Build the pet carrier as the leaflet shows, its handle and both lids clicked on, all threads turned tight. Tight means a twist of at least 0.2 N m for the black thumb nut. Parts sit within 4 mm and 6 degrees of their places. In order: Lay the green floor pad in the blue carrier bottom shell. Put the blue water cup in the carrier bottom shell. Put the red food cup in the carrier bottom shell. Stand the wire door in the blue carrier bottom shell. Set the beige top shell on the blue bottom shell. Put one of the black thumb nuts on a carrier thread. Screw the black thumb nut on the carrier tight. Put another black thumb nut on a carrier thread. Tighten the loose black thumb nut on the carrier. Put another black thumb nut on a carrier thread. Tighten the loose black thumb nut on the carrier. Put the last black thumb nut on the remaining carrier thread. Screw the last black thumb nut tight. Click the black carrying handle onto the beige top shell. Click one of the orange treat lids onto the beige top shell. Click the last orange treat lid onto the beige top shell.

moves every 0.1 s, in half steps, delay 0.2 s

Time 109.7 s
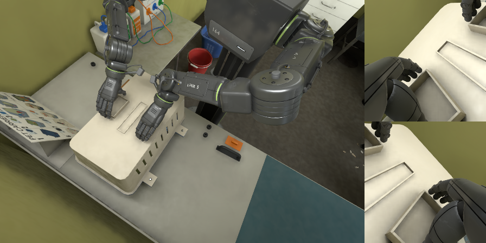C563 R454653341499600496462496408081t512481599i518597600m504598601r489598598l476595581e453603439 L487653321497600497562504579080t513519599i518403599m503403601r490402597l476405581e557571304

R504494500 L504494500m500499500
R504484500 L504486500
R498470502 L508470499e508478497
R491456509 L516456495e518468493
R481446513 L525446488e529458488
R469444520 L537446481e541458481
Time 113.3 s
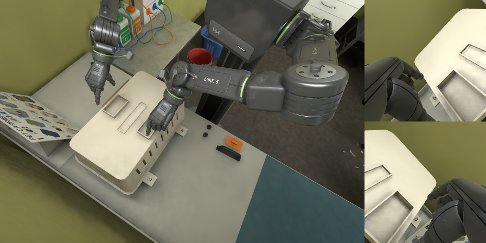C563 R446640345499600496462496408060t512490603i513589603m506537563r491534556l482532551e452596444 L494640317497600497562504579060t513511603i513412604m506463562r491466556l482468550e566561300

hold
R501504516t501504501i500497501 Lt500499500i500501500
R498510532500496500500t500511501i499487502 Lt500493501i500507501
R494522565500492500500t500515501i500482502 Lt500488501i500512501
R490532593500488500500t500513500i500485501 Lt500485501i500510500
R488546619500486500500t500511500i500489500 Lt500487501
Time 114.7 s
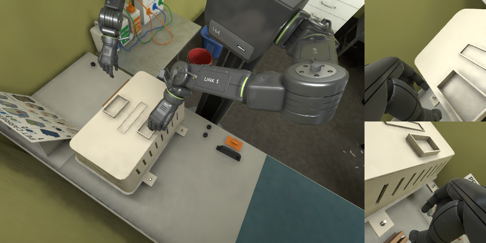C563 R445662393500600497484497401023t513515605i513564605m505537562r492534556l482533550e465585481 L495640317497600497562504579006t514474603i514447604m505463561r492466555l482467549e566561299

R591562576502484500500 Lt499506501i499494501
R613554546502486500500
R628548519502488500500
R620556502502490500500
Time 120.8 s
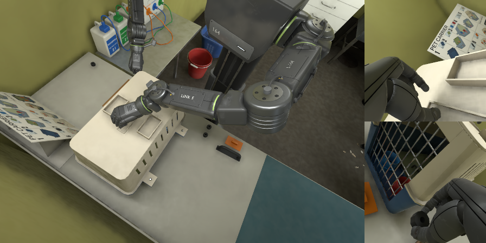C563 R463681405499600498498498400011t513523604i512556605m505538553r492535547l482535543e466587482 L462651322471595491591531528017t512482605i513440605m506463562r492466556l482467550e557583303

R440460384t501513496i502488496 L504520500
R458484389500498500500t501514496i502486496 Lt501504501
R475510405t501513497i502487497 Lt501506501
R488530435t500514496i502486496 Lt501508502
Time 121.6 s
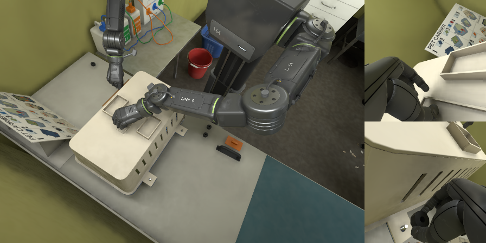C563 R449678378500600498500498400011t513523604i513556605m505538553r492536547l482535543e455591461 L462652322470595492591531528013t513477603i513440605m506463562r492466556l482467550e557584303

Rt500505499i501494499 Lt501513503
Rm500500501r500500501
Rl501499501 Lt501514502
Lt501515502
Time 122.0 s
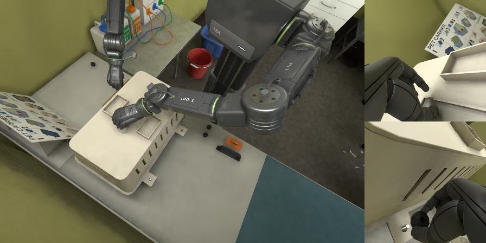C563 R449679378500600498500498400012t512522604i513557605m505538553r492536547l482535543e455591461 L462652322470595492591531528013t512478604i513440605m506463562r492466556l482467550e557584303

Lt502516502
R498500498 L500518498t502516502
Lt502517501
Lt502518501
R500500498
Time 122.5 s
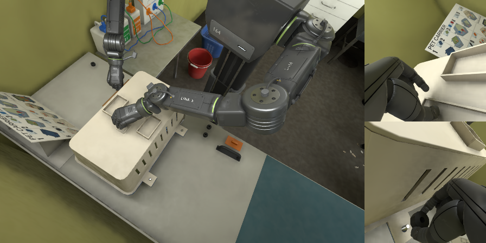C563 R448679378500600498500498400013t512522604i513556606m505538554r492536548l482534544e455591461 L462652322470595492591531528014t513479605i513440605m506463562r492466556l482467550e557584303

Lt501518501
Lt501519501
hold
R500506498 Lt501520501
R502516498498500500500t501507498m500500501r500500501 Lt501520500
R502526498 Lt501521500
R502534500
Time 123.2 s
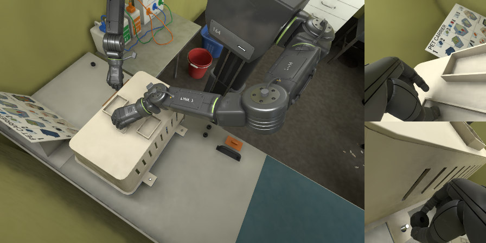C563 R448679378500600498500498400013t512522604i513556606m505538554r492536548l482534544e455592460 L462652322470595491591531528015t513479604i513440605m506463562r492466556l482467550e557584303

R500534498 Lt501521501
R500532500 Lt501521501
R500524498 Lt501522501
R502518500
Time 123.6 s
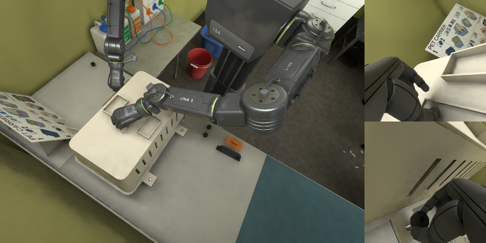C563 R448685378500600497500497400012t513522604i513557606m505537555r492536549l482534544e454594458 L461652322470595491591531528016t513480604i513440605m506463562r492466556l482467550e557584303

R502512500
hold
hold
Lt502523500
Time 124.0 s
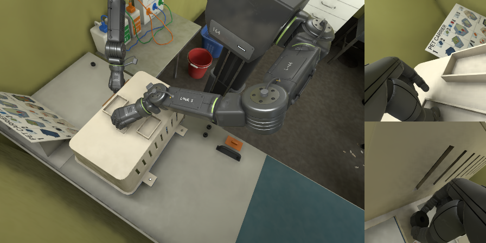C563 R448688378500600497500497400012t513522604i513557606m505537555r492536549l482534544e454595457 L461652322470595491591531528016t513480604i513440605m506463562r492466556l482467550e557584303

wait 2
R498500502498502498500t500504499i500495498
R494502504494504496500t500502500i500498500
R492502507492506497500t500499500i500501500 Lt501522501
R491502511490508497500i500501500e507508518
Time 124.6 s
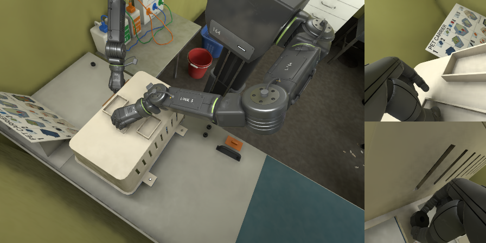C563 R448688378501600495499495400013t513522604i513558606m505538555r492536549l482534544e454595457 L462652322470595491591531528016t513481604i513440605m506463562r492466556l482467550e557584303

R489502513490508497500t500497500i500501500
R489502515490508497500t500497500i500501500
R493504515490508497500t500494500i501504500m500500501r500500501l500500501
R495506514490508497500t500489500i501510499m500499504l500499502
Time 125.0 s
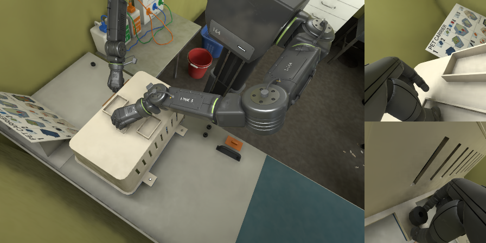C563 R446688380503599489494489401018t513520604i513562606m505538555r492536549l482534544e456597460 L461652322470595491591531528016t513481604i513440605m506463562r492466556l482467550e557584303

R495506514488508497500t500484500i501516498m500500505r500497503l500498503
R495504516488506499500t500485500i500517498m500500505r500498503
R495504516490506499500i499509500m500500504r500499503l501499502
R495504518490506499500i499501501r500500502 Lt501521500
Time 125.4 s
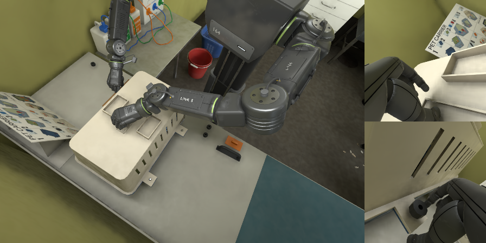C563 R445689383504598483490483402042t513504604i514579604m505537560r492534552l482532547e459602466 L461652322470595491591531528016t513481604i513440605m506463562r492466556l482467550e557584303

R497504516490508499500r500500502l500500501
R497506516488508499500r500500502l500500501
R499504512488508499500
R501504512490506497500l500500501
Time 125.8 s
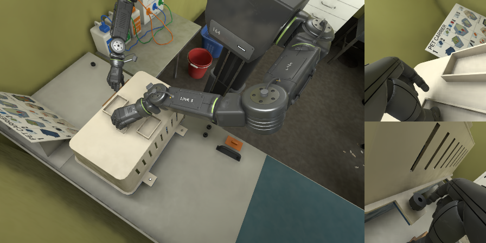C563 R444690385504597477485478404044t513501604i513578605m505537562r492534554l482532548e463606471 L461652322470595491591531528017t513481603i513440605m506463562r492466556l482467550e557584303

R501502508492504499500r500500501
Rl500501501 Lt501520501
hold
hold
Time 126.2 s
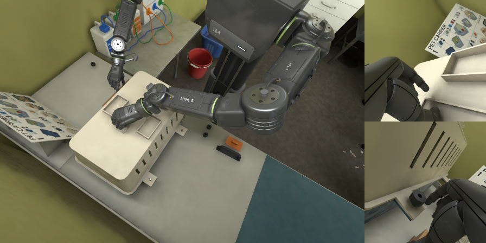C563 R444690386504596473483474405044t513501604i513578606m505537562r492534555l482532549e467610475 L462652322470595491591531528017t513481603i513440605m506463562r492466556l482467550e557584303

Lt501519502
hold
R502500502
R507498518
R516498533
R533498538
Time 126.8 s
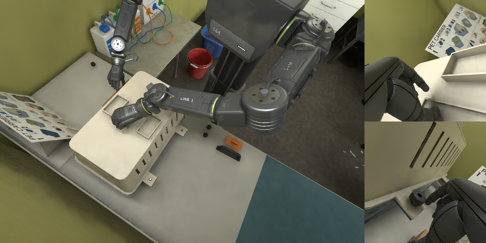C563 R445690387504596472483473405044t513501604i513578606m505537562r492534556l482533550e468610475 L462652322470595491591531528016t513480604i513440605m506463562r492466556l482467550e557584303

R548500525
R550500497
R544502469 Lt502520500
R521500452
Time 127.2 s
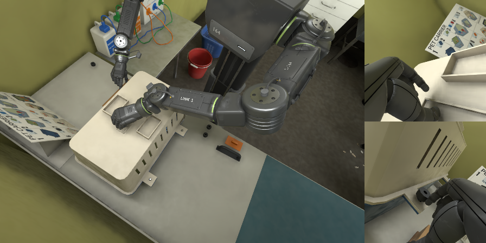C563 R451690392504596472483473405044t513501604i512578605m505537562r492534556l482533550e470608480 L461652322470595491591531528016t512480604i513440605m506463562r492466556l482467550e557584303

R496498448
R473500460i500507499
R458500475i499507499
R454500499i498508498
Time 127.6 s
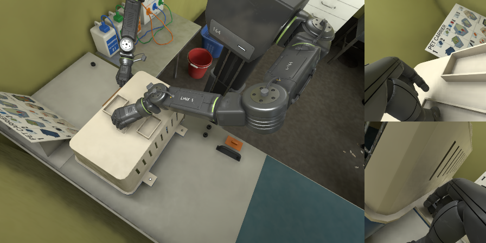C563 R453690385504596472483473405042t513501604i514573606m505537562r492534556l482533550e466608475 L462652322470595491591531528016t513480603i513440605m506463562r492466556l482467550e557584303

R457498523i497504499
R475500542i498501499 Lt500519501
R495500550i499498500 Lt500518501
R523500543i500496501
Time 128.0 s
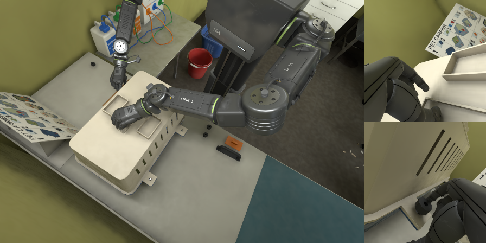C563 R446690385504596472483473405046t513501604i512582604m505537562r492534556l482533550e467609475 L462652322470595492591531528017t514481603i513440605m506463562r492466556l482467550e557584303

R544500525i501496501 Lt501517502
R550500497
R546502469i503498501
R523500452
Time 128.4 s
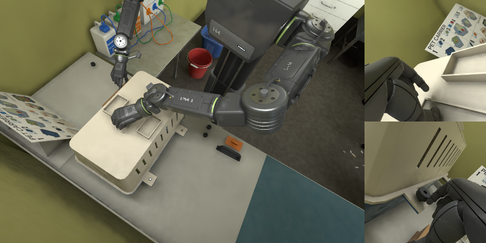C563 R451690392504596472483473405044t513501604i511578605m505537562r492534556l482533550e470608480 L462652322470595491591531528017t513481604i513440605m506463562r492466556l482467550e557584303

R496498448i502502500
R473500460i501506499
R458500475i500507499
R454500499i499508499
